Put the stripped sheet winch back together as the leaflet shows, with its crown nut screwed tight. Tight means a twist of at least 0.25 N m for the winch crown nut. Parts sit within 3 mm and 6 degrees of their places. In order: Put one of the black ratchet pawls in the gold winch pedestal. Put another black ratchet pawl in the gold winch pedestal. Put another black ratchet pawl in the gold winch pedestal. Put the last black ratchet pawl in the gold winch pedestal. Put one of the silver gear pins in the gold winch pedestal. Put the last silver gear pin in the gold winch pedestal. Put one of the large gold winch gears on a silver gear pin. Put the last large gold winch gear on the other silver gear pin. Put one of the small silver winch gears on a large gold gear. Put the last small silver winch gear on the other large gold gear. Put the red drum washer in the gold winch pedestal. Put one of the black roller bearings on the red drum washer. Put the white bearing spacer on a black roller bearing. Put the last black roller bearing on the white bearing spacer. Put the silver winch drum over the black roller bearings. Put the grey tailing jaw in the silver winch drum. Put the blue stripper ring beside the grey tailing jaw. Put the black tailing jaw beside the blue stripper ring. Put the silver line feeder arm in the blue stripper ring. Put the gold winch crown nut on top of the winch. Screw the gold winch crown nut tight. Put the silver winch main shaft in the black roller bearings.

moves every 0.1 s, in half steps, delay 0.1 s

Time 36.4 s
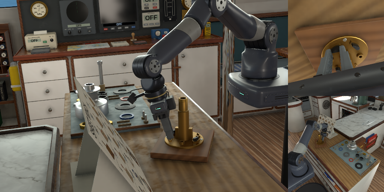C518 R512622511527596497509500600018e551525563

R501500502
hold
hold
R501498502498500501511
hold
hold
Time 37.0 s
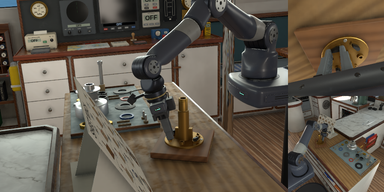C518 R512622511527596497509501600027e551525563

R502498504
hold
hold
hold
R494470510
R482444521
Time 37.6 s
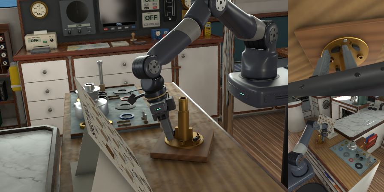C518 R511620512527596497509501600029e551523564

R460444544
R440456565
R428470576
R424478578
R424490582
